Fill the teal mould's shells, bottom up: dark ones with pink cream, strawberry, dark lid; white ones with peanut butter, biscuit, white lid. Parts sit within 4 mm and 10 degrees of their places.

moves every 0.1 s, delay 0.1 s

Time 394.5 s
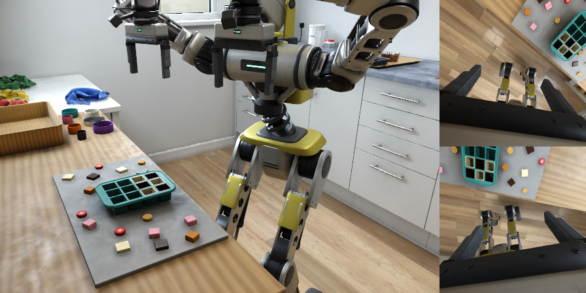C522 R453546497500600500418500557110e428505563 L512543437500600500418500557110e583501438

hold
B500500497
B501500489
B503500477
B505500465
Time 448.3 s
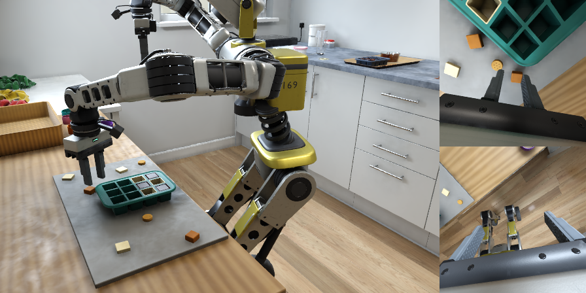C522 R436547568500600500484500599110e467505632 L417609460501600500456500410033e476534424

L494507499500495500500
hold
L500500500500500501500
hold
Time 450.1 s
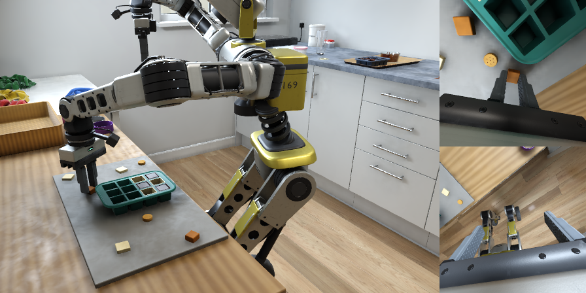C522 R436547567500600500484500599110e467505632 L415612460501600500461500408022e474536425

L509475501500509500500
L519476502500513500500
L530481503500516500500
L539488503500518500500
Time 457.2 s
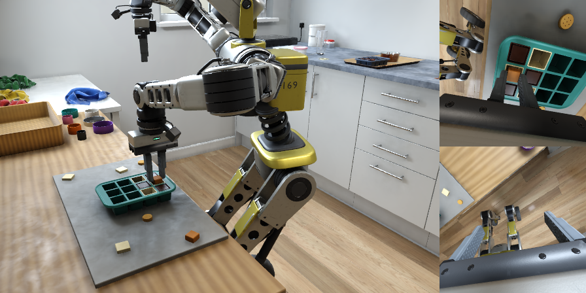C522 R437547567500600500484500599110e467505632 L459606460500600500415500448022e504535406

hold
hold
L500498499
L502493496500498500500
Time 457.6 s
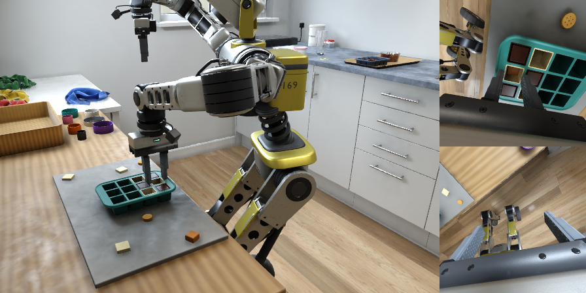C522 R437547568500600500484500599110e467505632 L459606460500600500415500448033e504535406

L505488490500495500500
L512489479500492500500
L517494468500491500500
L522498459500491500500
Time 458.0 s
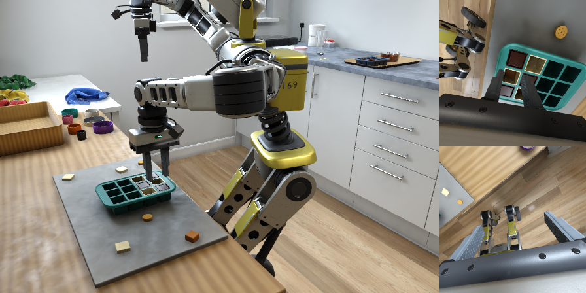C522 R436547568500600500484500599110e467505632 L462603454500600500419500441033e516538403

L525500455499490500500
L526500453499490499500
L525500452500490499500
L525503452500490500500e550524510
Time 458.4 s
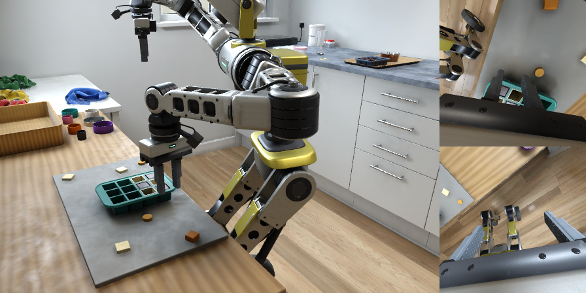C522 R437547568500600500484500599110e467505632 L473602434500600500428500430033e540547403

L525508453499490500500e541525513
L522513459499491500500
L518517466499491500500
L513517475499492499500
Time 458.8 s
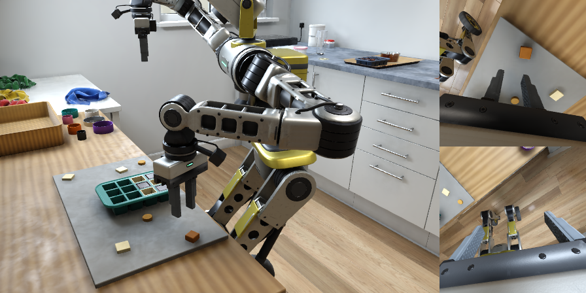C522 R437546567500600500484500599110e467505632 L483607414500600500441500420033e555555408

L508513485500494499500
L503507493500497500500
L501502498
hold
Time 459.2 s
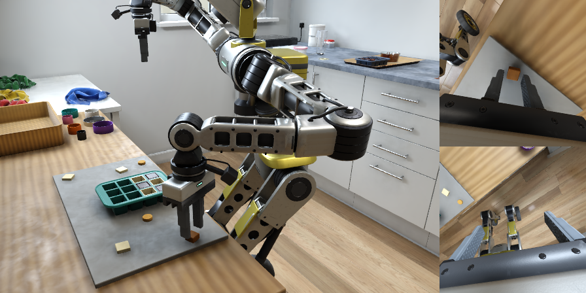C522 R437547568500600500484500599110e467505632 L485611410500600500445500416033e557556409

hold
L500504500
L500507500
L500506500
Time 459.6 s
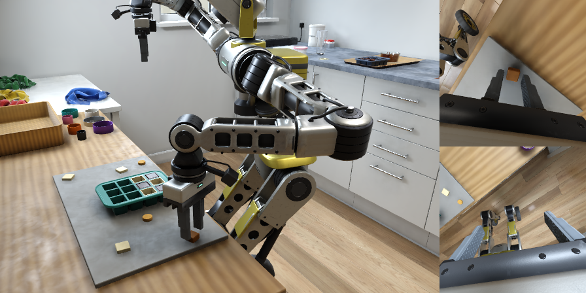C522 R437547568500600500484500599110e467505632 L485612410500600500445500416033e557556409

L500503501
hold
L499500500
L499500500500500500488
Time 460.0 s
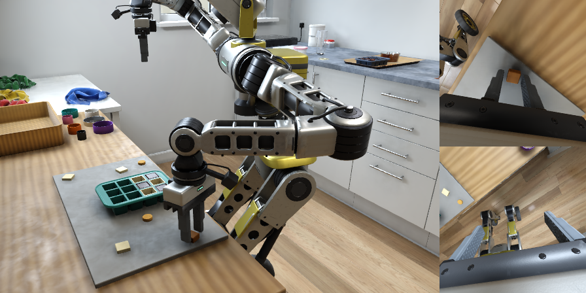C522 R437547568500600500484500599110e467505632 L485613410500600500445500416033e557556409

hold
hold
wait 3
L500491500500501500500
L499481501500503500500
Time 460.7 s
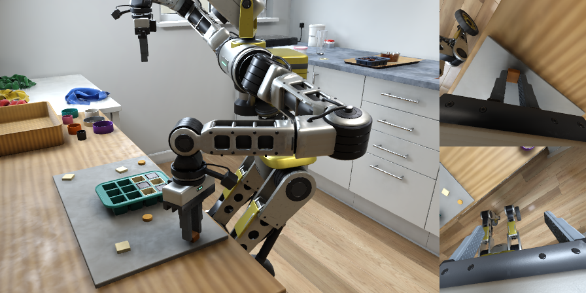C522 R437547567500600500484500599110e467505632 L485612410500600500445500417022e557555409

L494476508500505500500
L486476517500508500500e484497493
L478481527500509500500
L472488534500510500500
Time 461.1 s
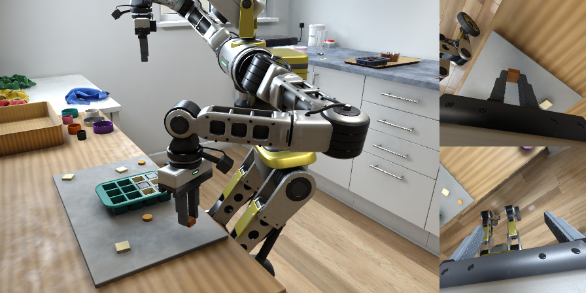C522 R437546567500600500484500599110e467504632 L481603415500600500438500422022e551553406

L470495538500511499500
L469498539500511500500
L469501539501511500500
L470502538501510500500
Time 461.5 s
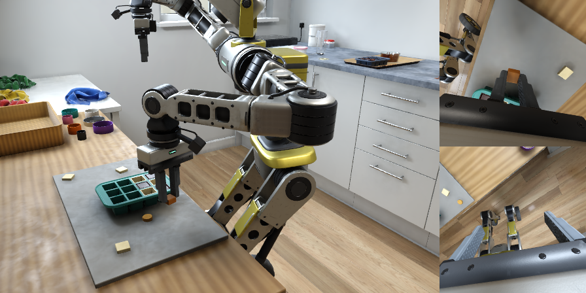C522 R436547568500600500484500599110e467504632 L469601431501600499426500433022e531543402

L473503533500510501500
L478503528500510501500
L484503519501509500500
L490502511501507500500
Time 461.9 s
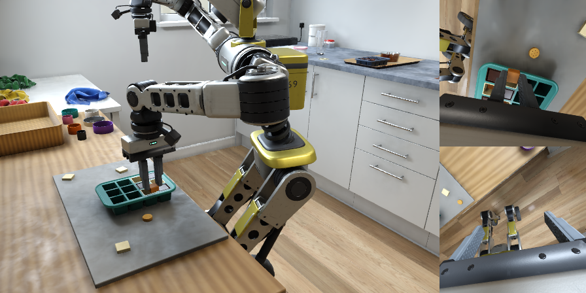C522 R437547568500600500484500599110e467504632 L458602445501600499417500444022e514536403

L496501505
hold
hold
hold
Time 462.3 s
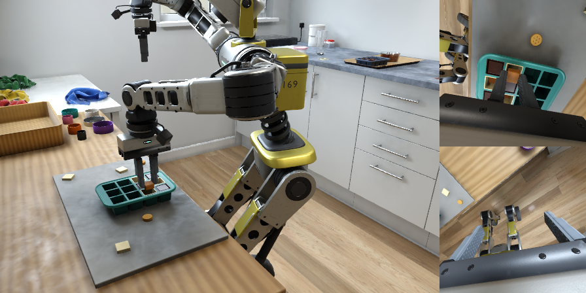C522 R437547567500600500484500599110e467504632 L456603447501600500414501448022e513536403

L500506499
L500512499
L500511499
L499506500500500500511
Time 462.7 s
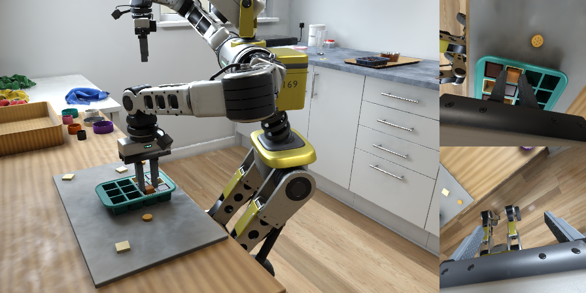C522 R436547567500600500484500599110e467504632 L456606447501600500414501448022e512537403

hold
hold
hold
L500499499
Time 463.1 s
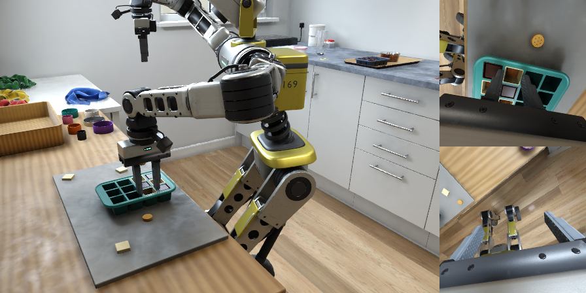C522 R437547568500600500484500599110e467504632 L456607447501600500414501448033e512537404

L501493496
L501488491
L503493480
L504502470
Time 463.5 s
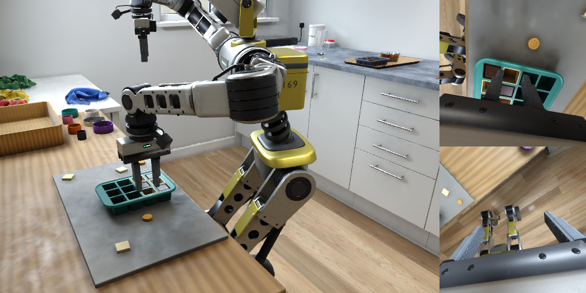C522 R437547568500600500484500599110e467504632 L457604442501600500414501448033e516538403

L504511467
L504516470
L503516478
L502512486
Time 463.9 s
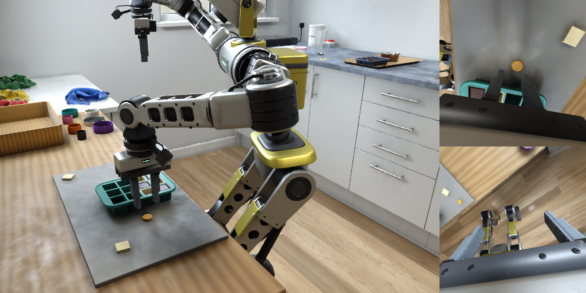C522 R437547567500600500484500599110e467504632 L458609430501600500414501448033e523541402

L500507493
hold
L500500500
hold
hold
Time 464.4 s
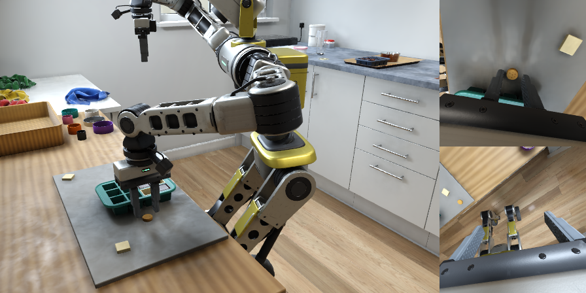C522 R437547568500600500484500599110e467504632 L459611428501600500414501448033e524542402

hold
L500506501
L500511502
L500510501
hold
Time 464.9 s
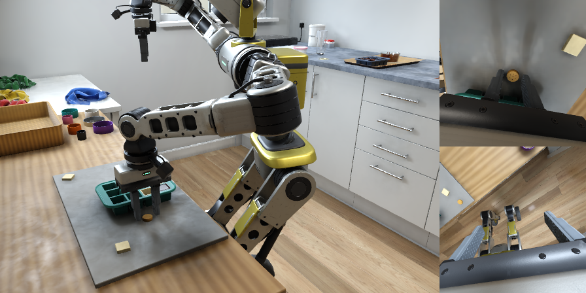C522 R436547568500600500484500599110e467504632 L459614429501600500415501448033e523542402

L500501500
L500500500500500501488
hold
hold
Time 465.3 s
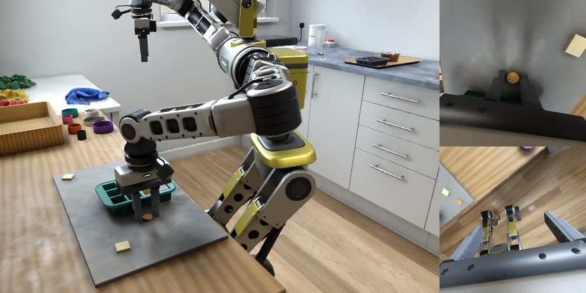C522 R437547568500600500484500599110e467504632 L459614429500600500415500448022e523542402

hold
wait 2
L500491500
L500482502
L499476508
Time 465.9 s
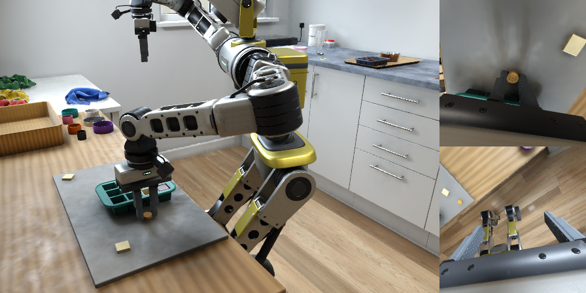C522 R437547567500600500484500599110e467504632 L458611429500600500414500448023e524542402

L498476516
L497482524e485489503
L496489531e480487503
L496496530e478490504
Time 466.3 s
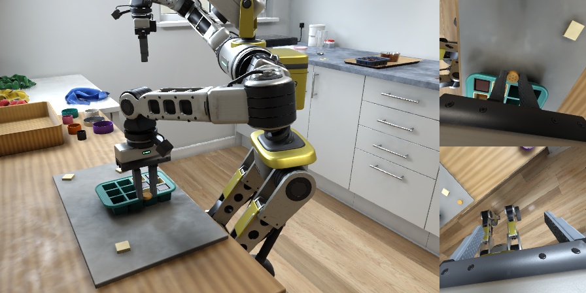C522 R437547568500600500484500599110e467505632 L457603438500600500414500448023e519538402

L497502525
L498504517
L499503510
L499502505
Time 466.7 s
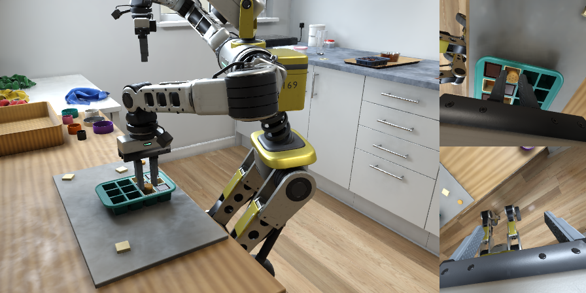C522 R436546567500600500484500599110e467505632 L456604446500600500415500448023e513536403

hold
L500500500
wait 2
L500503500
L500507499
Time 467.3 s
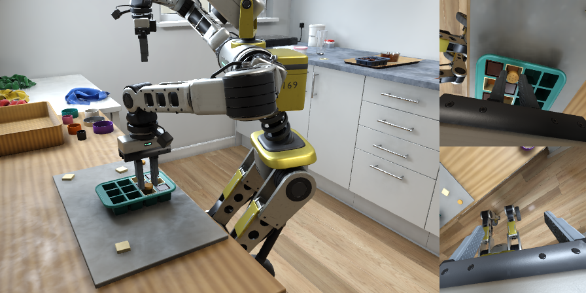C522 R437547568500600500484500599110e467505632 L456604447500600500415500448023e513536403

L500507499
L500505499500500500511
hold
hold
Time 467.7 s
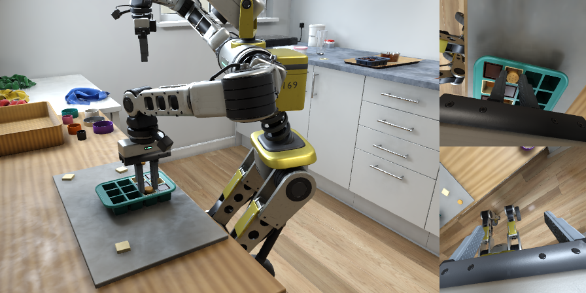C522 R437547568500600500484500599110e467505632 L456606447500600500414500448033e512537403

hold
L500499501
L497493503
L492488505
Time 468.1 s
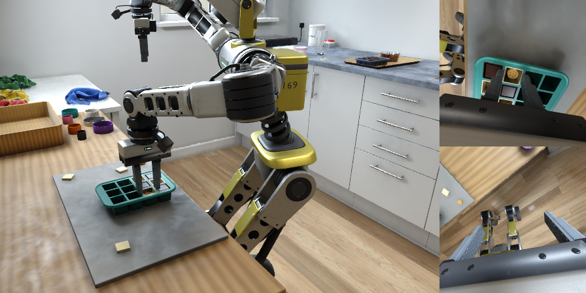C522 R437546567500600500484500599110e467505632 L456605447500600500414500448034e512536404

L483489511
L474494517
L466498522
L463500524
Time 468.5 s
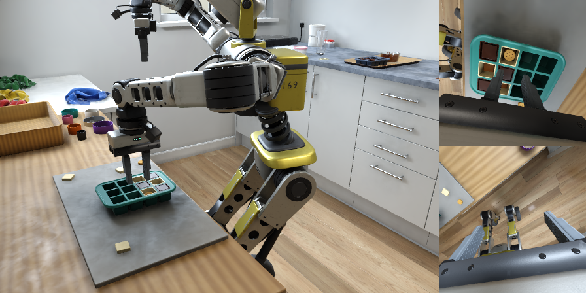C522 R437547568500600500484500599110e467505632 L446602454500600500414500448034e500533408

L461503525500500500500
L462507524e459496525
L466513522
L473517518
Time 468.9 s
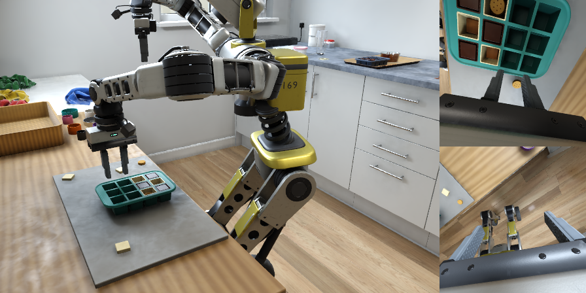C522 R436547568500600500484500599110e467505632 L430605464501600500415501448034e482531418

L481516512
L488513507
L494507503
hold
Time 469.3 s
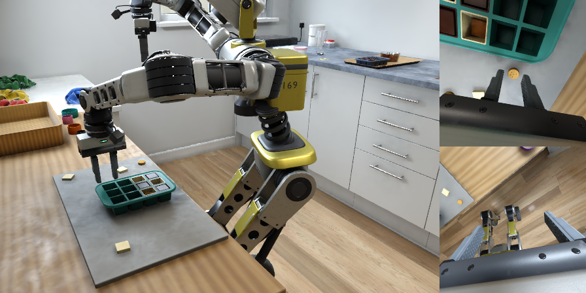C522 R436547568500600500484500599110e467505632 L424611468501600500415500448034e476534423

hold
hold
L500506500
L500512500
L501510499
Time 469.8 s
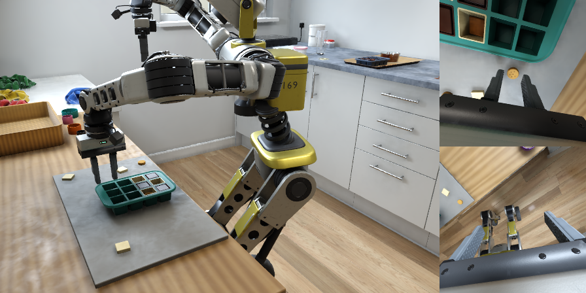C522 R437547568500600500484500599110e467505632 L424612468500600500414500448034e476535423

L500504500
L500501500
hold
L500500500500500500487
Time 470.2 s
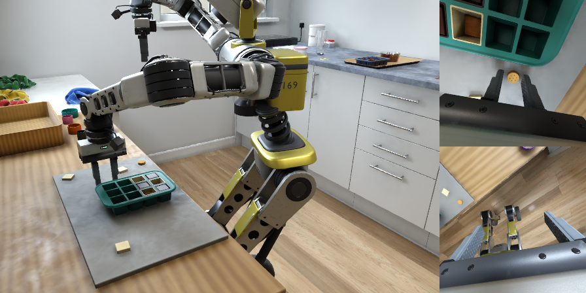C522 R437547568500600500484500599110e467505632 L424614468500600500414500448034e476536423

L500500500
hold
hold
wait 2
L500491500
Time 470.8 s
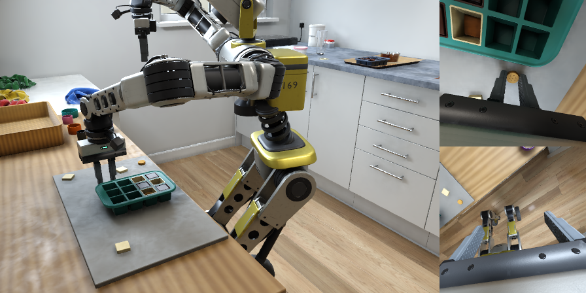C522 R437547568500600500484500599110e467505632 L424614468500600500414500448022e476536423

L502481500
L509475498
L520476495
L531482493
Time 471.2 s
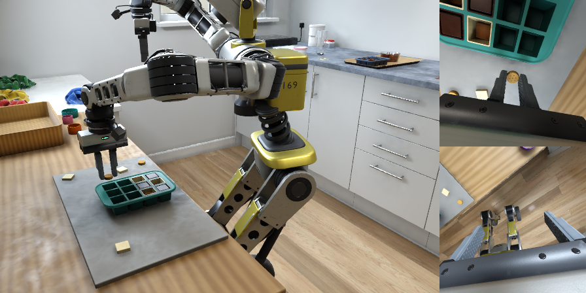C522 R436547568500600500484500599110e467505632 L428605467500600500414500448022e480532420

L538489492e528493481
L537497492e527496483
L531502493
L522504495
